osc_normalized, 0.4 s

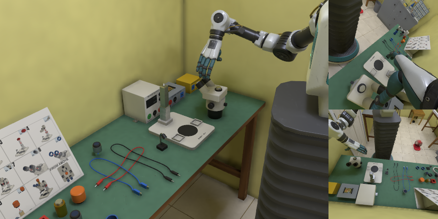R 434 -373 990, 2 -14 -99, 12 98 -13, 96, tips 15 -36 106, 21 130 107, 4 130 108, -13 131 105, -31 125 84. Base. Camera 129 916 1570, 34 -79 -51, -93 -37 -4

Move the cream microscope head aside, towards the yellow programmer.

[-0.002, 0.001, -0.001, 0.000, 0.000, 0.000, -1.00, 0.000, 0.000, 0.000, 0.000, 0.000, 0.000, 0.000, 0.000, 0.000, 0.000, 0.000, 0.000, 0.000, 0.000, 0.000, -0.063, -0.176, -0.027]
